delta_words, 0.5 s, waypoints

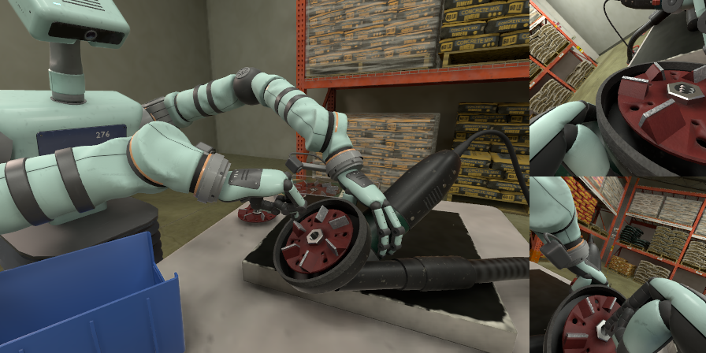R 36 164 366, 51 80 32, 84 -39 -37, 0, tips 18 37 67, 14 40 105, 5 37 63. L 154 223 389, 2 99 -13, -55 11 83, 56, tips -1 -6 103, 20 -73 106, 4 -76 106. Camera 1066, -1 27 96, 100 3 0

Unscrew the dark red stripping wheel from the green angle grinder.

R left 1 up 1 tipaway 0t500501501i499501500m500500500 L left 3 up 1 near 3 tipaway 0 close 15t521453486i497529495m500519496
